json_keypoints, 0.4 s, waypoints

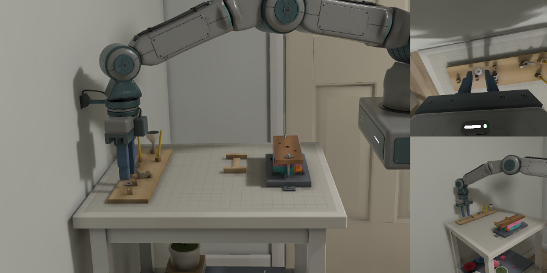R 706 307 859, 1 0 -100, -8 -100 0, 29. Base. Camera 439 1438 1242, 9 -96 -26, -100 -8 -4
{"arm": {"points": [704.8, 306.6, 979.5, 707.5, 331.2, 859.6, 703.6, 282.8, 859.4]}, "base": [0.0, 0.0, 0.000]}

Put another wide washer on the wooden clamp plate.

{"arm": {"points": [704.7, 307.1, 960.9, 707.5, 331.8, 841.0, 703.6, 283.4, 840.8]}}
